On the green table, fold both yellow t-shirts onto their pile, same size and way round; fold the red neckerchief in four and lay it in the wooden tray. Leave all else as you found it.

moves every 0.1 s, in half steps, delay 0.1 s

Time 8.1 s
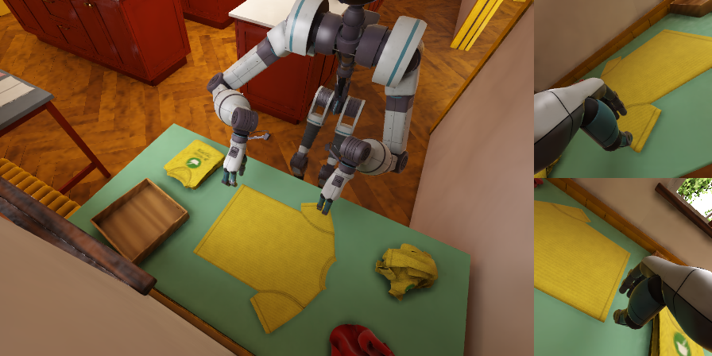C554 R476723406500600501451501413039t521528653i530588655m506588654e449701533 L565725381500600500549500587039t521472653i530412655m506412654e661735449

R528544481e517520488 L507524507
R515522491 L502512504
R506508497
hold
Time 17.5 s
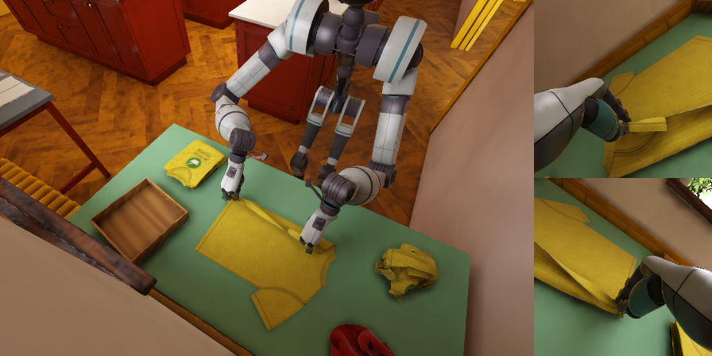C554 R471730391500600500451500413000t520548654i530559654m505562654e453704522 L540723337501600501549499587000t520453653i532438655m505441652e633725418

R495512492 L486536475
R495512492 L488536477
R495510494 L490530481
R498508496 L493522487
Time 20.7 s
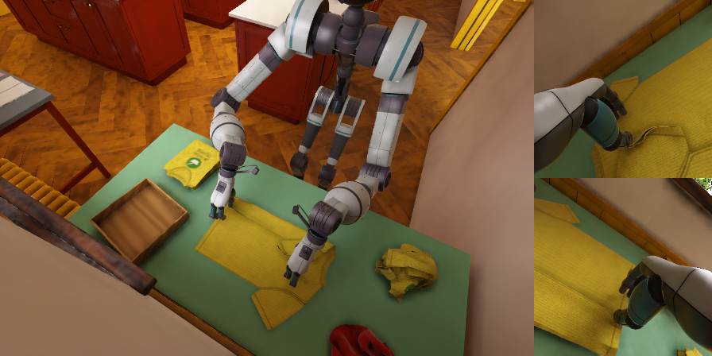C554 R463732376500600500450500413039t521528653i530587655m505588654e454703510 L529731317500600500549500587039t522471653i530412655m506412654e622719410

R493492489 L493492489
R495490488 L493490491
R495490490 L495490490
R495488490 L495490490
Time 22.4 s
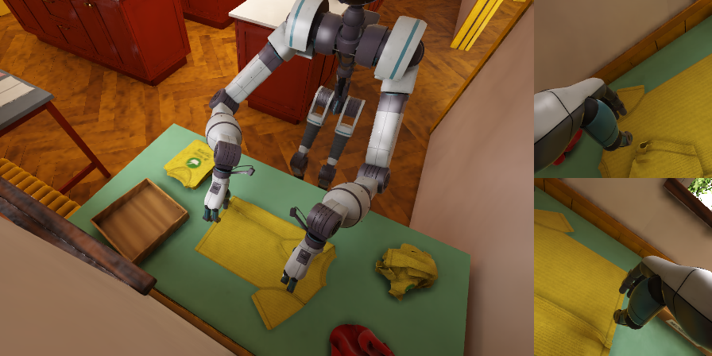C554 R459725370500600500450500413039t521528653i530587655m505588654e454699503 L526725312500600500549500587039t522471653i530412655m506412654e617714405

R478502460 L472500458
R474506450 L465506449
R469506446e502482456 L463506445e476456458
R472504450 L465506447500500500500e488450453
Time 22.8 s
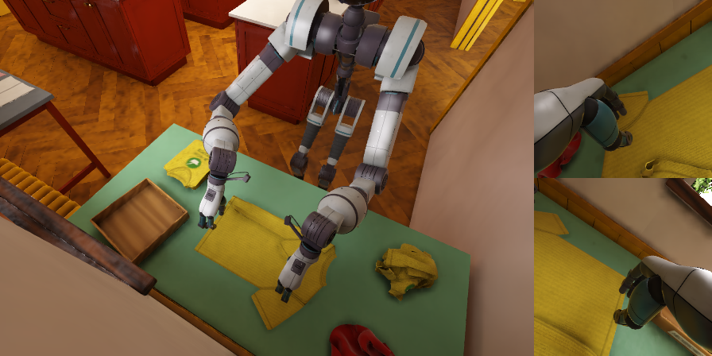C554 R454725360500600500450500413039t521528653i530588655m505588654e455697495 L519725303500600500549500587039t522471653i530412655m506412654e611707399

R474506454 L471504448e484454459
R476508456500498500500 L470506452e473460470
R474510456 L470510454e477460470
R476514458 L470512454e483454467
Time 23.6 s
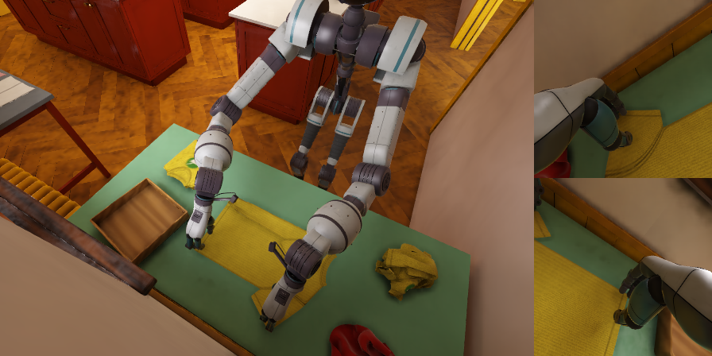C554 R445732345501600501451501413039t521528653i530588655m505588654e459693481 L509732285501600501549499587039t522471653i530412655m506412654e601690388

R495512490 L493514489
R498506498 L498506498
hold
hold
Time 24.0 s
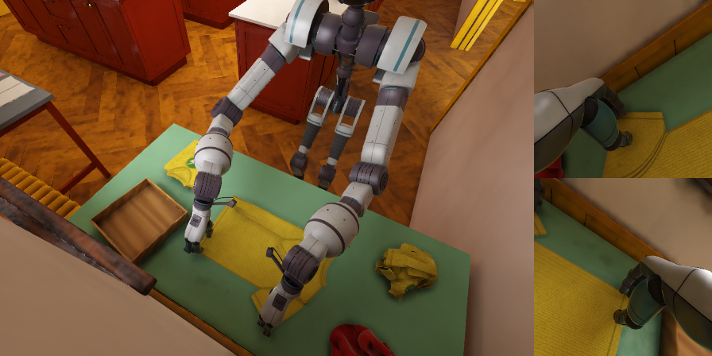C554 R444734343500600500451501413039t521528653i530588655m505588654e459693480 L508734283500600500549500587039t522471653i530412655m506412654e600689388

hold
R500502498 L500504500
R498504496 L500506498
R497506494 L500508498
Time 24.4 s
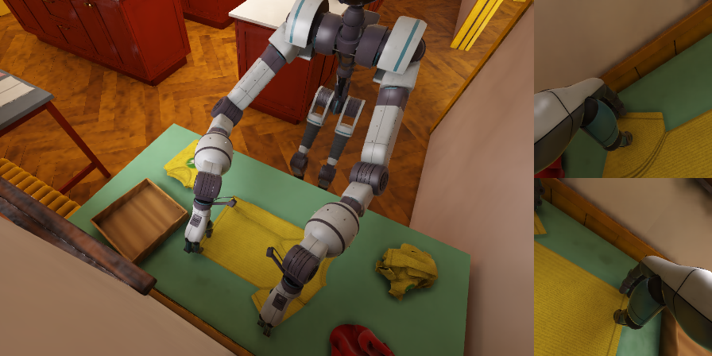C554 R444734343500600500451500413039t521528653i530588655m505588654e460693480 L508734283500600500549500587039t522471653i530412655m506412654e600690388

R497506494 L500506498
R498508496 L500508500
R498508498 L500508500
R500508500 L500508500
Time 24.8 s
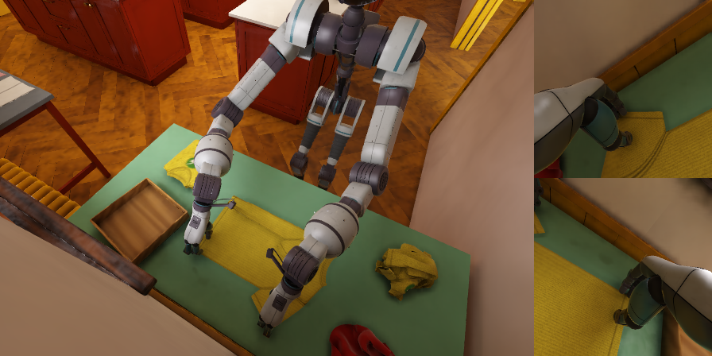C554 R444736342500600500451500413039t521528653i530588655m505588654e460693480 L508736283500600500549500587039t522471653i530412655m506412654e600690388

R500506500 L500506500
R500506500 L500508500
R500508500 L500510500i500501500
hold
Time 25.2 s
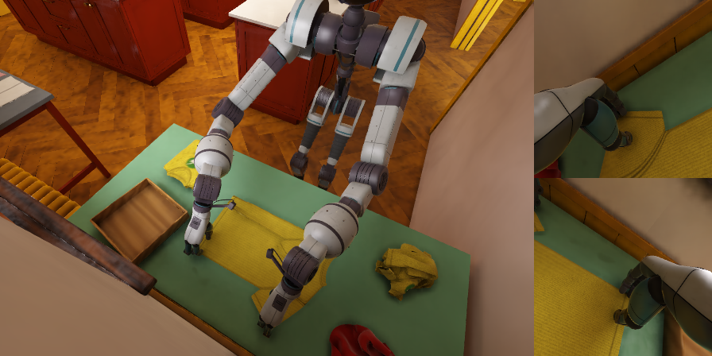C554 R444737342500600500451500413039t521528653i530588655m505588654e460694480 L508736283500600500549500587039t521471653i530412655m506412654e600690388

R500506498 L500510500
R500506498 Lt500501500
Li500501499
hold
Rt500502500i500498500m500499500 Lt500499500i500503500m500502500
R500506502t500505500i500495500m500496500 L500510502t500496500i500503500m500505500
R502508504 L502508504i500503500
R502508504t501505500i500495500m500496500 L505510506t500496500i500504500m500505500
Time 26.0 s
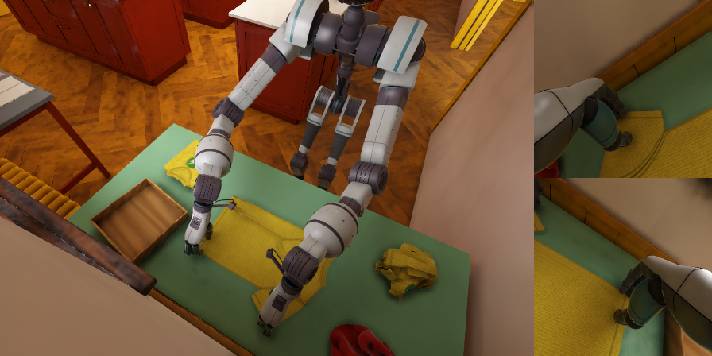C554 R444737343500600500451501413034t521531653i530585655m505586654e460694480 L508736283500600500549500587035t521470653i530415654m506415654e600690388

R502508504t500504500i500495500m500496500 L504510504t501496500i500504500m500505500
R502508504t501504500i500495500m500496500 L502508504t500497500i500504500m500505500
R503508506t501504500i500495500m500496500 L502510504t500497500i500504500m500505500
R501508506t501504500i500495500m500496500 L503510506t500497500i500504500m500505500
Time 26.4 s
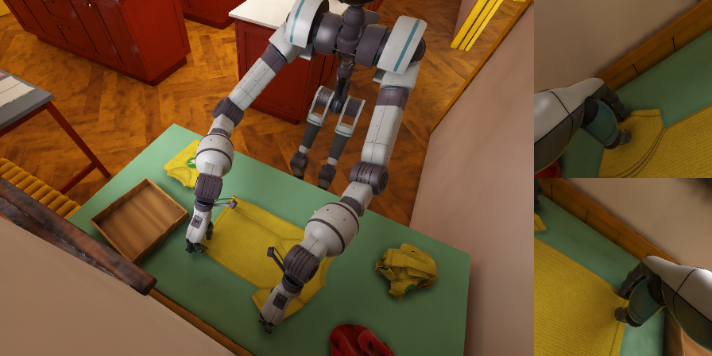C554 R445737344500600500451500413024t521535653i530579655m505581654e460694481 L508736284500600500549500587025t521465653i530419654m506421654e601691389

R501508506t501503500i500495500m500496500 L505508506t500497500i500504500m500505500
R502508504t500503500i500494500m500496500 L505508506t500497500i500504500m500505500
R502508504t500503500i500494500m500496500 L505510506t500497500i500504500m500505500
R503508506t500503501i500494500m500496501 L503510506i500504500m500505500
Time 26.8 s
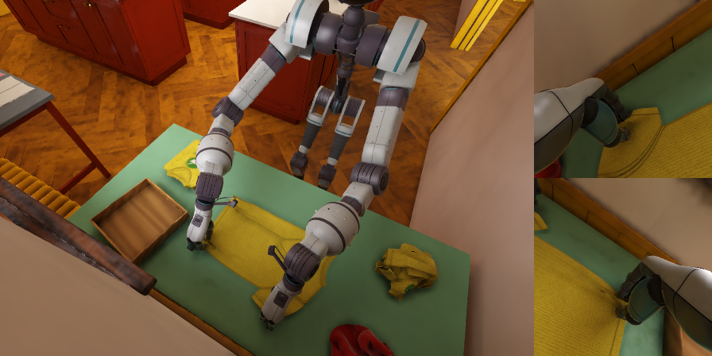C554 R445737345500600500451500413014t521540653i530573655m506576654e460695482 L509736285500600500549500587015t521461653i529424654m506427654e602693389

R503510506t501503500i500494499m500496500 L505510506t500498501i500504500m500505500
R503510506t500503500i500494499m500495500 L505510506t500498501i500504500m500505500
R503510506t500504500i500494500m500494500 L505510506t500497501i500504500m500505500
L502510504t500497500i500504500m500505500
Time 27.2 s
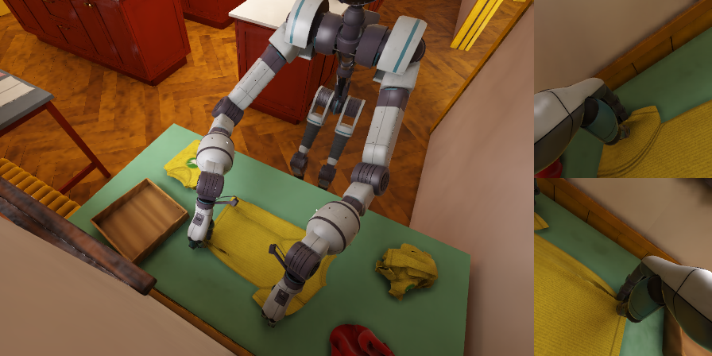C554 R446737346500600500451500413004t521545653i530566655m505571654e460696483 L510736287500600500549501587005t521456653i529429654m506433654e603694390

Rt500503501i500494499m500495500 Lt500497500i500504500m500505500
Rt500504500m500494499 Lt500496500i500504500m500504500
R500510500t500505500m500494500 Li500505500m500503500
R500510500t500502499m500499499 Lt500495500i500505500
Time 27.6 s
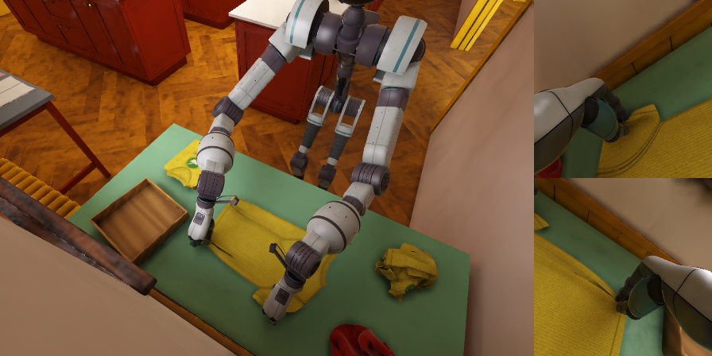C554 R446737346500600500451500413000t521547654i530564655m505565655e460696483 L510736287500600500549500587000t521453653i529433655m506438655e604694390

Rt501508497i499492497m501497498 Lt500496500i500506500
Rt501514496i499489496m501495497 Lt500496499i500503499m500502499
Rt502517495i499487495 Lt501489497i500508497m501504498
Lt501483494i500511495m501506497
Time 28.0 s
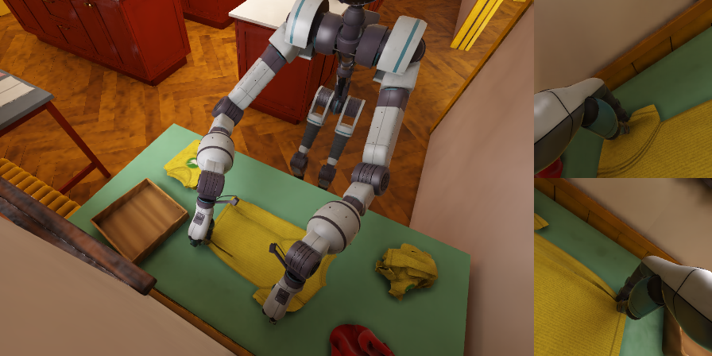C554 R446737346500600500451500413000t521547653i530564655m506564655e460696483 L510736287500600500549500587000t521454654i530436655m505438655e603694390

Lt502481494i500511496
hold
R500508500 L502506502
R500504500 L502496504
R500498502 L507484509
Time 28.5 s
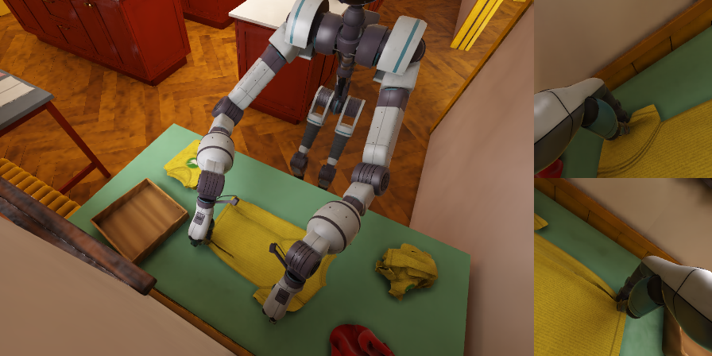C554 R446736347500600500451500413000t521548654i530564655m506564655e460696484 L510736287500600500549500587000t521454654i531437655m506439655e604695390

R500490504 L509468513
R503484506 L512458519
R503482508500502502500 L512458523502500498500
R505486508m500495498 L514464527
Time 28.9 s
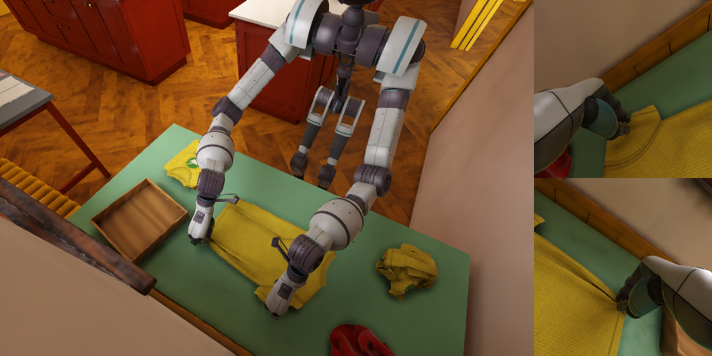C554 R447734347500600500451500413000t521548654i530563655m506564654e459695484 L512729291500600500549500587000t521454654i531437655m506439655e607696390

R505490508500500500500 L514464527
R503490508 L517466529
R503490508 L519468532
R505490510 L521474536
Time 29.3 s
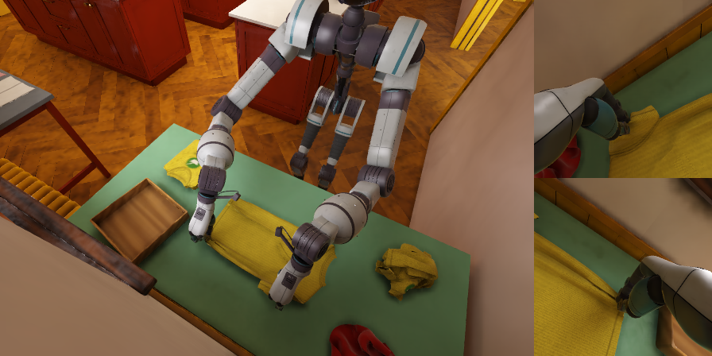C554 R447731349500600500451500413000t521550653i530561654m505563655e458695486 L515721297501600500549500587000t521454654i531437655m506439655e612698391

R505494510 L521476536
R505494510 L521480536
R507496509 L521486538
R507496511 L522490540
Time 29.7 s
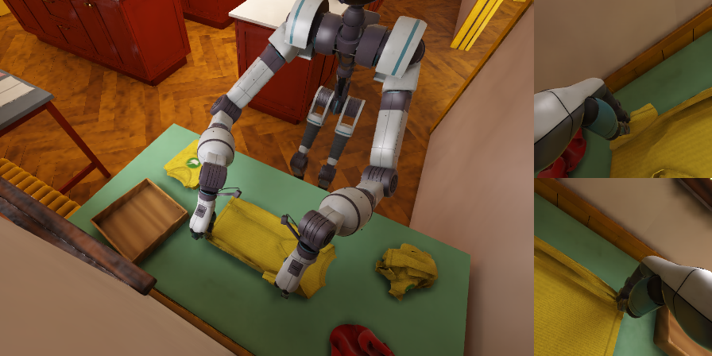C554 R449730351500600500451500413000t521550653i530561654m505563655e457696487 L520717304501600500549500587000t521454654i531437655m506439655e617702393

R507498511 L524490540
R507498511 L521492538
R507500509 L517496531
R503500508 L512500519
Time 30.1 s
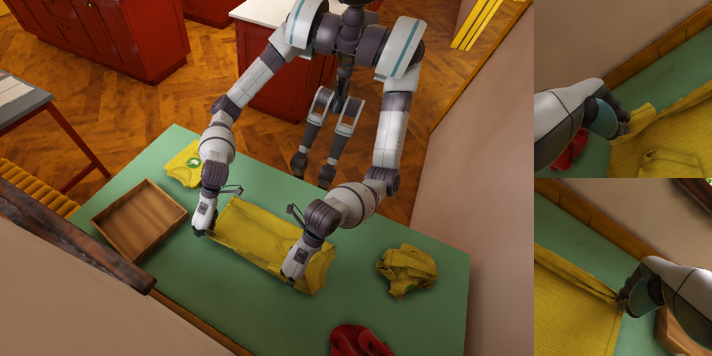C554 R450729353500600500451500413000t521550653i530561654m505563655e457696489 L524715312501600500549500587000t521454654i531437655m506439655e622706396

L505500508
hold
hold
L500502500
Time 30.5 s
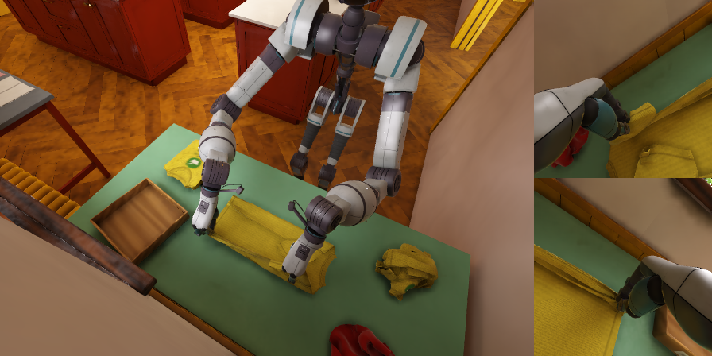C554 R450729353500600500451500413000t521550653i530561654m505563655e457696489 L524715313501600501549499587000t521454654i531437655m506439655e623706396

hold
hold
hold
L502502500
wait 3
R500500502 L503502508
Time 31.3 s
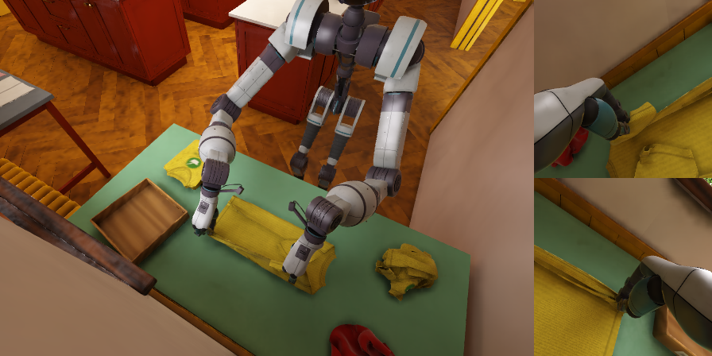C554 R450729353500600500451500413000t521550653i530561654m505563655e457696489 L525715313501600501549499587000t521454654i531437655m506439655e623706396

R502500504 L510504517
R505502508 L515508529
R507500511 L519510534498502502500e534520517
R507500513 L519514538e536522519
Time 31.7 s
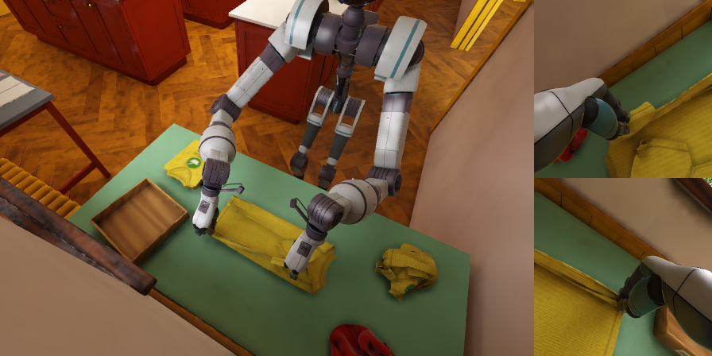C554 R451729355500600500451500413000t521550653i530561654m505563655e457697491 L527717318500600500550500587000t521454654i531437655m506439655e626709399

R507502513 L521520536
R507504511 L519522534
R505506510 L519526530
R505506510 L517530531
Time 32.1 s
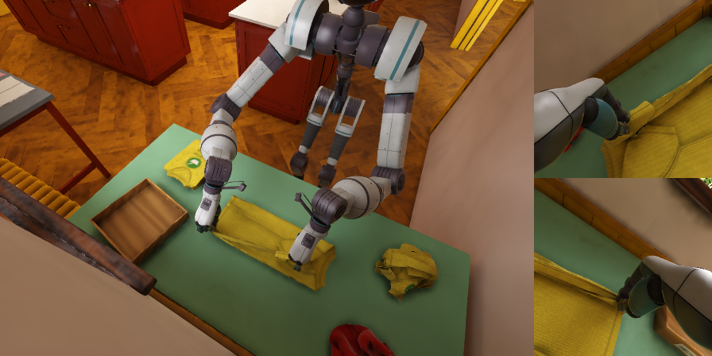C554 R452730357500600500451500413000t521550653i530561654m505563655e456698493 L531721325500600500550501587000t521454654i531437655m506439655e633714403

R507508511 L517534529
R507508511 L514536527
R507508509 L514534523
R505510508 L510532519
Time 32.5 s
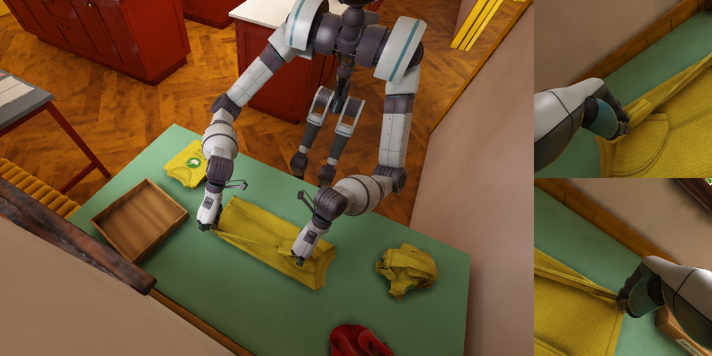C554 R453731359500600500451500413000t521550653i530561654m505563655e457699495 L534728330500600500550500587000t521454654i531437655m506439655e637718408

R503508506 L507522511
R500506504 L503514506
hold
hold
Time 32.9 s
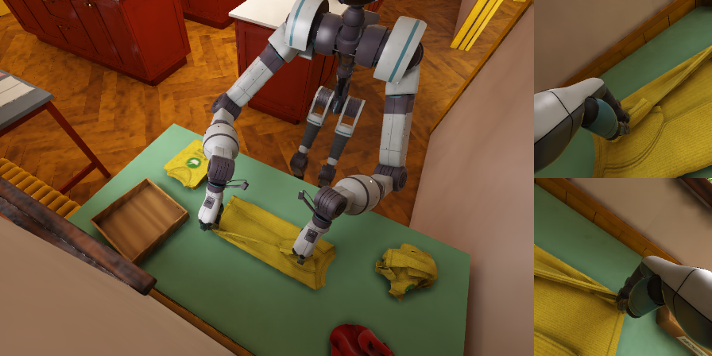C554 R454732360500600500451500413000t521550653i530561654m505563655e457700496 L535731332500600500550500587000t521454654i531437655m506439655e639719410

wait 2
R502502502t502513495i499490496 L502500502i499508497
R502502504t502505497i499498499m501503499 L505500506t501490496i499502499m500497499
R505502508t501490500i500512502m500513500 L507502509t500506498i499487500m500487500
R505502512t501483500i501522501m500519500 L507502511t500517499i499480499m500475500
R507502511t502480501i500524500m500515500 L507502513500498500500t500519500i500476499
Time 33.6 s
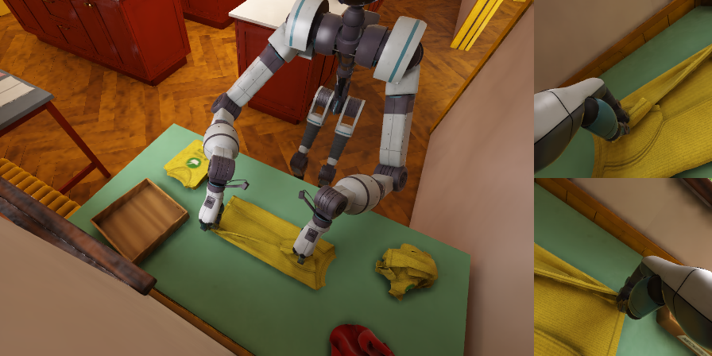C554 R454733361500600500451500413002t521546652i530566655m506570654e457700497 L536731333500600500550500587002t521455653i530433656m506432654e640720411

R507502511m500514500 L507500513i500483499m500485500
R507502511t500493500e495498512 L507500513t500505500i500493500
R507502511 L507500513
R507500511i500501500 L507500513
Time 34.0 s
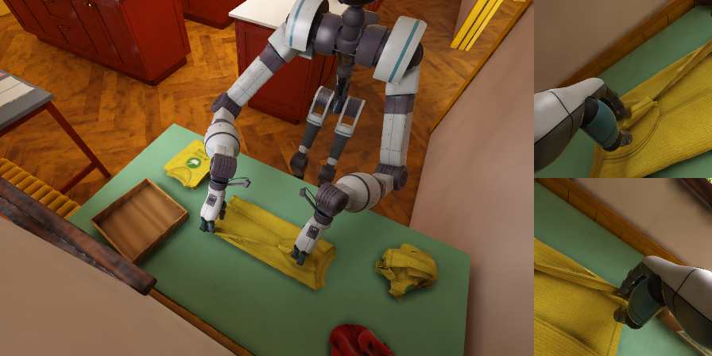C554 R456733364500600500451500413037t522529653i530587655m506587654e456700499 L537731335500600500549500587039t521472653i530412654m506413654e642721413

R507502513 L507502513
R507502513 L509500513
R507500513 L507500513
R507498513 L507500513
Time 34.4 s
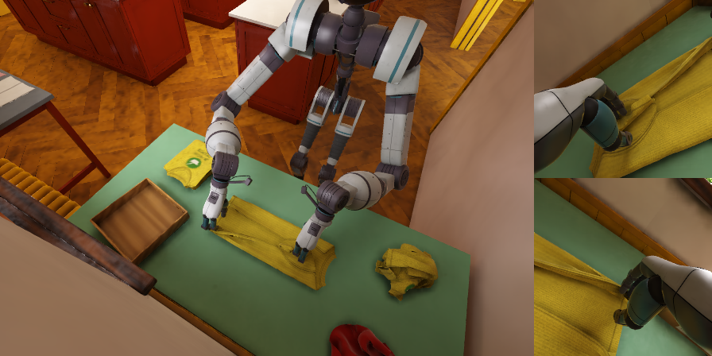C554 R457733366500600500451500413039t522529653i530587655m506588654e456701502 L539731338500600500549500587039t521472653i530412654m506412654e644721415

R507498513 L507500513
R507500513 L509500513
R509500515 L507500513
R509500515 L507500511
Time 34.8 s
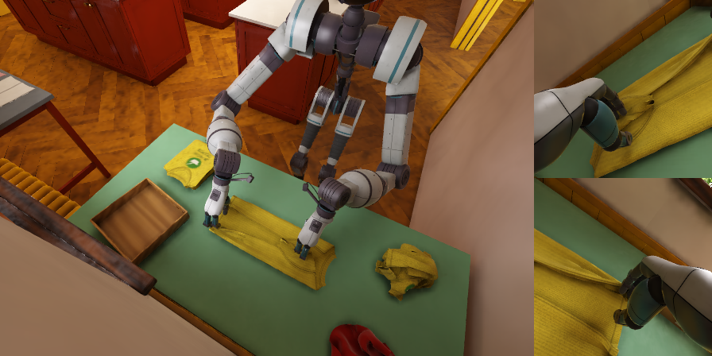C554 R459733369500600500451500413039t522529653i530587655m506588654e455702504 L541731341500600500549500587039t521472653i530412654m506412654e646722416

R507502513 L505500512
R507500511 L507500511
R507500511 L505500512
R507498511 L507498511
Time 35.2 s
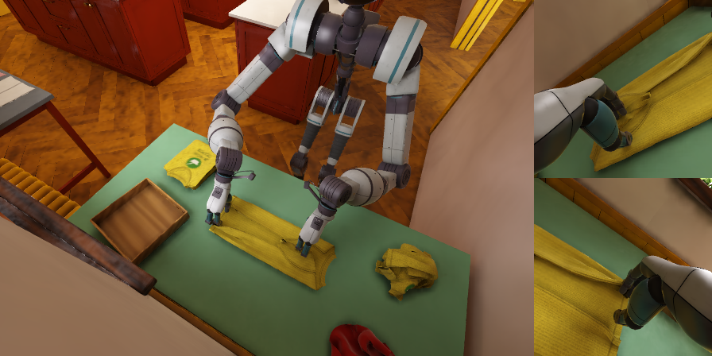C554 R460733371500600500451500413039t522529653i530587655m506588654e455702506 L542731343500600500549500587039t521472653i530412654m506412654e647723417

R505498512 L505498512
R505496512 L505496510
R507496511 L505496510
R507496509 L507494509
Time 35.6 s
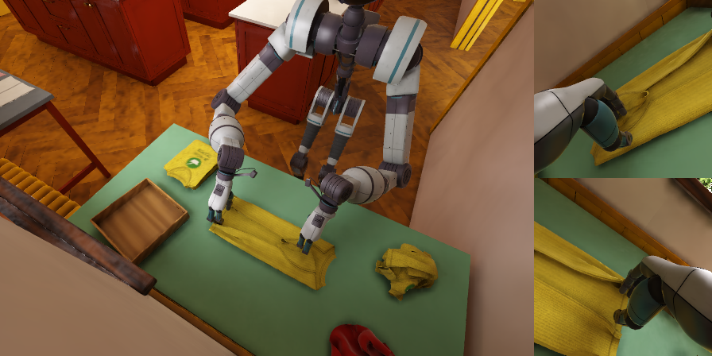C554 R462732374500600500451500413039t522529653i530587655m506588654e455703508 L543730345500600500549500587039t521472653i530412654m506412654e648723418

R505494510 L505494512
R505492510 L505492510
R507490509 L505492510
R507488509 L505490508
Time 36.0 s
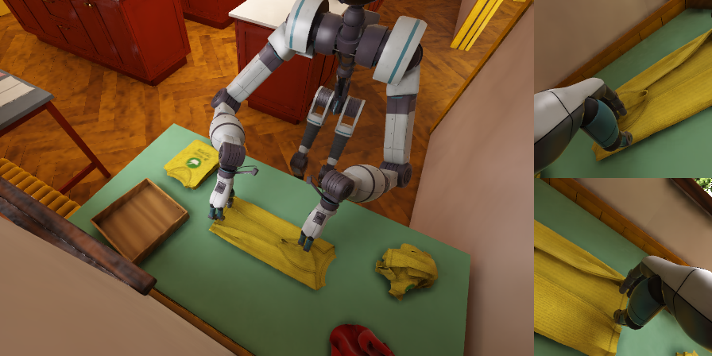C554 R463731376500600500451500413039t522529653i530587655m506588654e455703509 L544729347500600500549500587039t521472653i530412654m506412654e649723419

R505486510 L505488508
R505486510 L505486508
R505486508 L505486508
R505486508 L505488508
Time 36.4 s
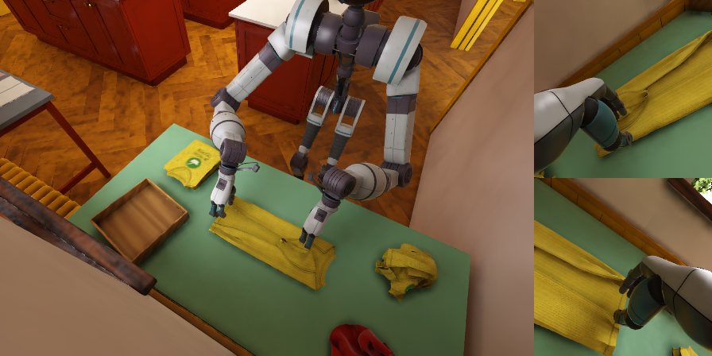C554 R464728378500600500451500413039t522529653i530587655m506588654e454702510 L545727349500600500549500587039t521472653i530412654m506412654e650723419

R505484508 L505486508
R505484508e490490505 L505484508
R503484508e490490503 L505484506
R503486506 L502488504
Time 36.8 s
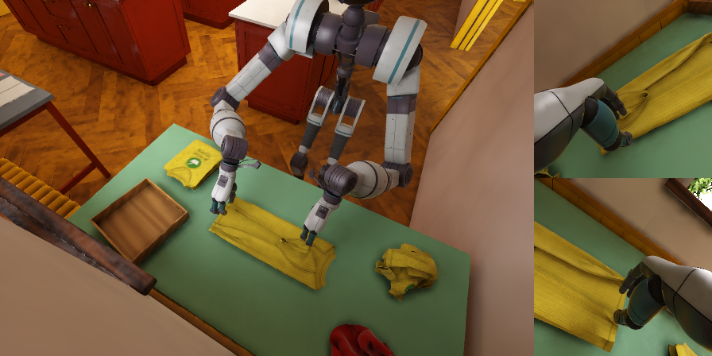C554 R465725379500600500451500413039t522529653i530587655m506588654e452701511 L546724350500600500549500587039t521472653i530412654m506412654e650723418

R504492504 L502492504
R502494502
hold
hold
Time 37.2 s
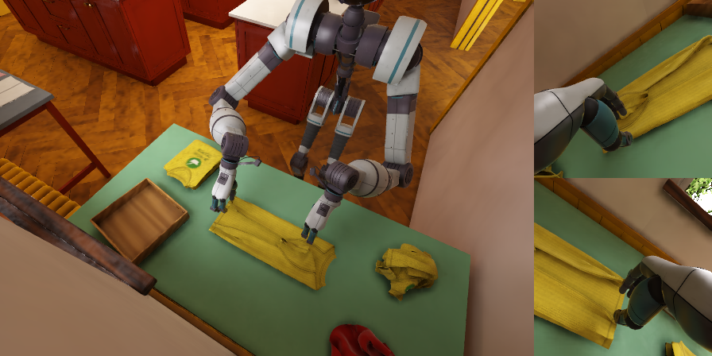C554 R465723380500600500451500413039t521529653i530587655m506588654e452701511 L546722351500600500549500587039t521472653i530412654m506412654e650723418

hold
R500498502500492500500t500498500i500501500m500501500 L486496499500506498500t500501500i500499500m500499500
R502494504500486500500 L472492498500514498500
R501492506500478500500i500501500 L454488498500524500500
R501492508500470500500 L442490497500530500500
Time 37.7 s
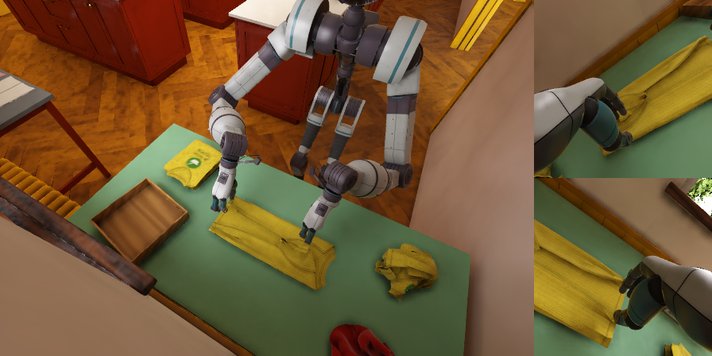C554 R466723380500600500456500410041t521527653i530588655m506589654e451699512 L543721351501600500554500584040t521472653i530412654m506412654e647721415

R501492510500466500500 L436488498500532500500
R503490510498466498500 L434488498500532502500
R503492510500466498500 L434490500500534502500
R503492510500466498500 L434492500500534502500
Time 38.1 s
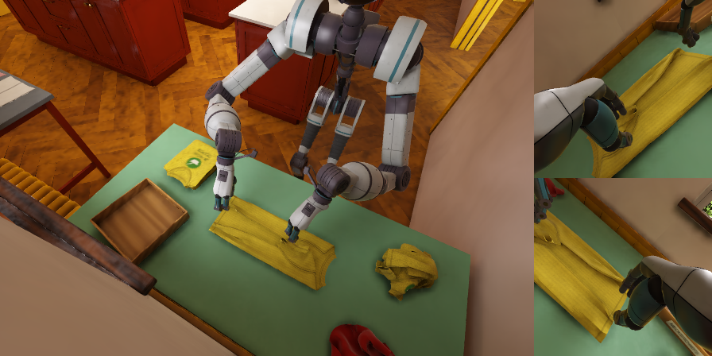C554 R466721382500600500477500403041t521527653i530588655m506589654e447696517 L530719350501600500571500570040t521472653i530412654m506411654e640718409

R503494510500466500500 L434492500500534502500
R503496510500468500500 L434496500500534502500
R503496508500468498500 L434494502500534502500
R505496508500466498500 L434496502500532500500
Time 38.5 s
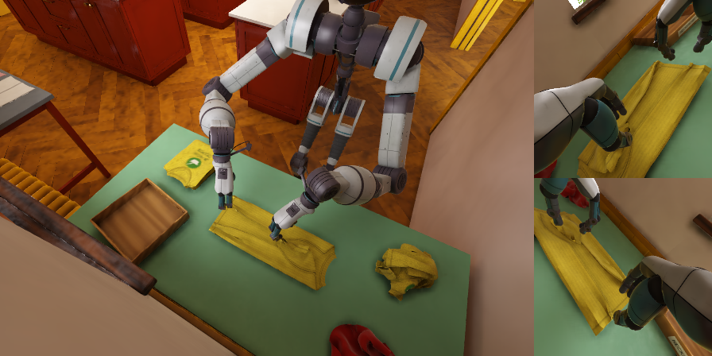C554 R467720384499600500500500400041t521527653i530588655m506589654e444692519 L517718350501600499586500551040t521472653i530412654m506411654e631713403

R503498510500466498500 L436496502500532500500
R503498510500466498500 L434498504500534502500
R503500508500466498500 L436498506500534502500
R505498508500466500500 L434500506500534502500
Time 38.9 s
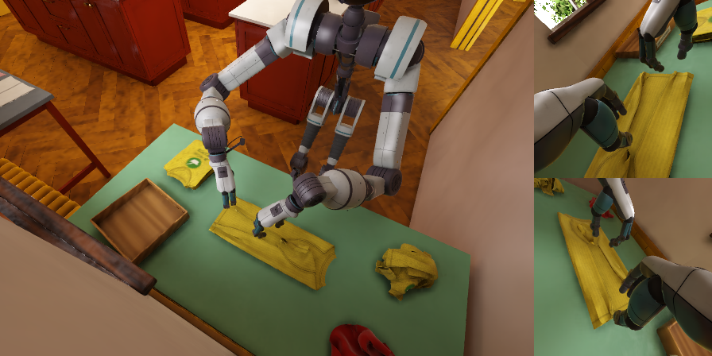C554 R468720386500600500524500403041t521527653i530588655m506589654e442689520 L504717351501600499595500530040t521472653i530412654m506411654e621708398

R505500508500468500500 L434500506500532500500
R507502507500468500500 L434502504502532500500
R507504507502468500500 L432502504500534502500
R507504507502466500500 L432504504500534502500
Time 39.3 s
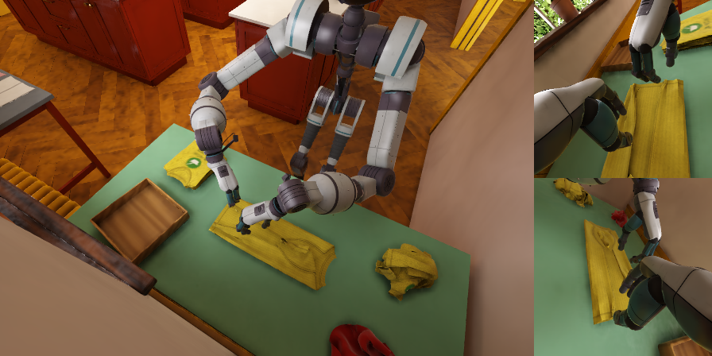C554 R469720387500600499546500411041t521527653i530588655m506589654e441687518 L491717352501600500600499507040t521472653i530412654m506411654e610702395

R507502507500466498500 L430506506500532502500
R509504507500466498500 L430508506500532500500
R509506507500468500500 L432510508500532500500
R508508505502468500500 L433512510500534500500
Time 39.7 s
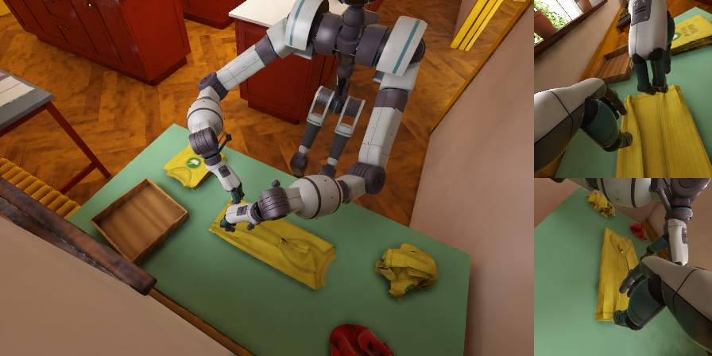C554 R470720389500600499565499424041t521527653i530588655m506589654e441687516 L477719353501600500599499484040t521472653i530412654m506411654e596695393

R510510503502468500500 L437516512500534502500
R510510501502466500500 L439518515500532502500
R508516499500468500500 L443522519500530500500
R506522497500474500500 L448526523498526500500
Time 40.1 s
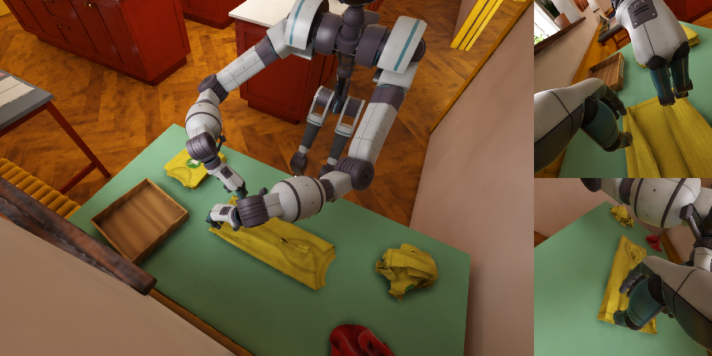C554 R472722390500600500581500441041t521527653i530589655m506589654e442687511 L464722356500600500592500462040t521472653i530412654m506411654e581687394

R506532497500482500500 L460534520498518500500
R504534498502490500500 L473536514498510500500
R502526498502496500500 L487524507500506500500
R502510498e498496498 L496510502500502502500
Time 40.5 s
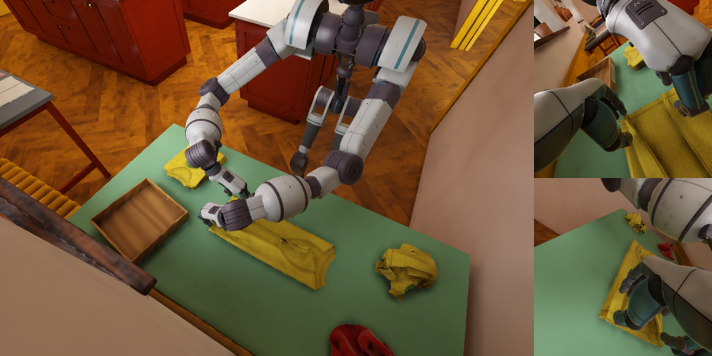C554 R473729389501600500587500451041t521527653i530589655m506589654e443688508 L457729360501600500587499451040t521472653i530412654m506411654e574684397

hold
hold
hold
hold
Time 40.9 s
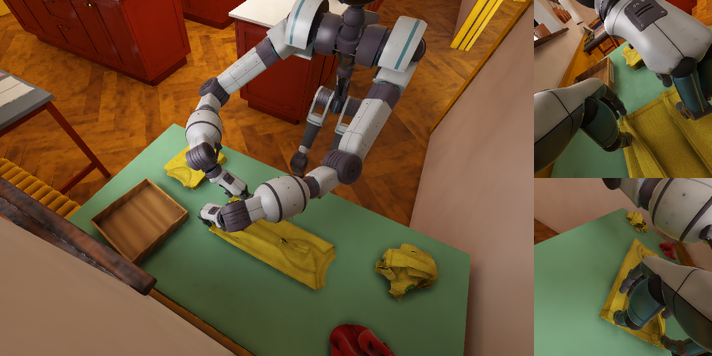C554 R473729389501600500587500451041t521527653i530589655m506589654e443688508 L457729360500600500587500451040t521472653i530412654m506411654e574684397

hold
R500508500 L500508500
R500516500 L498516500
R500522502498500502500 L498522500
R500520500 L496520498500500498500e500494496
